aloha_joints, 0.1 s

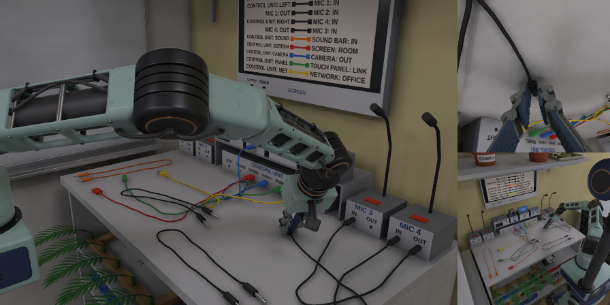R joints 56 75 54 73 -22 51 -82, 636 -136 844, 24 52 -82, -91 43 1, 13. Torso joints 369. Base. Camera -4 -707 1309, 59 74 -32, 78 -62 0
[0.980, 1.306, 0.951, 1.269, -0.390, 0.895, -1.437, 0.09, 0.369, 0.000, 0.000, 0.000]

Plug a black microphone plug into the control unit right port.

[0.980, 1.293, 0.951, 1.274, -0.388, 0.902, -1.430, 0.00, 0.369, 0.000, 0.000, 0.000]
